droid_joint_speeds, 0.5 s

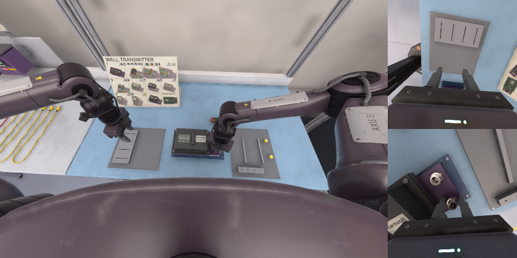R joints 86 32 -119 111 -62 -15 15, 364 -118 52, 0 -1 -100, -48 -88 1, 32. L joints 106 69 -115 123 -78 0 53, 384 289 185, 0 -1 -100, 100 1 0, 50. Torso joints 864. Base. Head 0 60. Camera 122 2 692, 49 0 -87, 0 -100 0

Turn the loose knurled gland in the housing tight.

[0.18, -0.10, -0.24, 0.02, 0.20, 0.10, -2.17, 0.71, -0.04, 0.00, 0.03, 0.00, -0.01, -0.01, 0.00, 0.55, 0.003, 0.000, 0.000, 0.000, 0.00, 0.00]
